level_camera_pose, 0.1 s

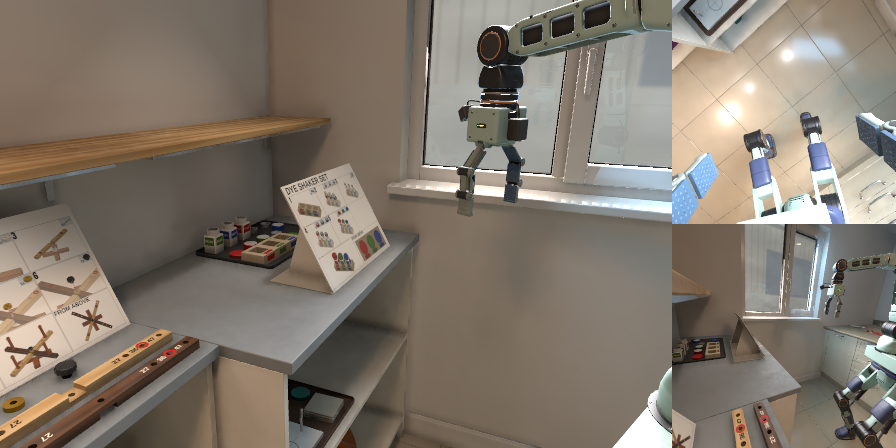R 282 230 894, 0 100 0, 75 0 66, 138. Base. Camera 534, 0 28 96, 100 -1 0
R571558474500600500575500566138 B500500500

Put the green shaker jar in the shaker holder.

R570558474500600500575500566138 B539466520
